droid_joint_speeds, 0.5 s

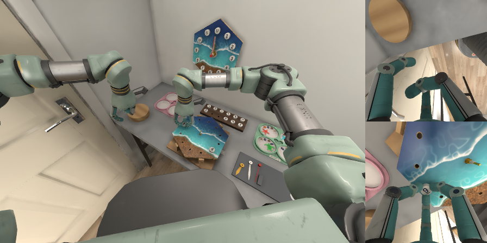R joints 91 24 -98 97 -121 99 62, 499 -80 80, 0 0 -100, -95 31 0, 17, tips 0 -16 146, 14 8 146, -15 8 146. L joints 105 31 -105 102 -121 105 -84, 519 177 151, 10 17 -98, -49 -85 -19, 46, tips 0 -28 102, 28 -16 147, -28 -16 147. Torso joints 378. Base. Camera 104 -12 559, 64 -10 -76, -15 -99 0

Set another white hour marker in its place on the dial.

[-0.02, 0.00, -0.01, -0.01, -0.01, -0.02, 0.00, 0.98, 0.000, 0.000, 0.000, 0.001, -0.001, 0.003, 0.000, 0.000, 0.000, 0.00, 0.00, 0.00, 0.00, 0.00, 0.00, 0.00, 0.68, 0.000, 0.000, 0.000, 0.000, 0.000, 0.000, 0.000, 0.000, 0.000, 0.000, 0.000, 0.000, 0.000]
